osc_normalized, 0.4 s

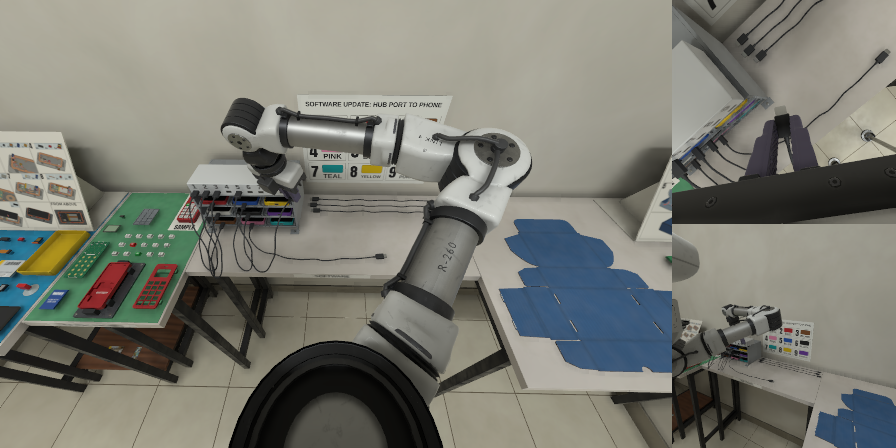R 701 108 211, 29 -17 -94, -49 -87 1, 15. Base. Head 0 49. Camera 248 0 618, 66 0 -75, 0 -100 0

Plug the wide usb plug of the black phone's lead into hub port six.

[0.055, 0.585, -0.019, -0.011, -0.008, 0.567, 1.00, 0.000, 0.000, 0.000, 0.000, 0.000]
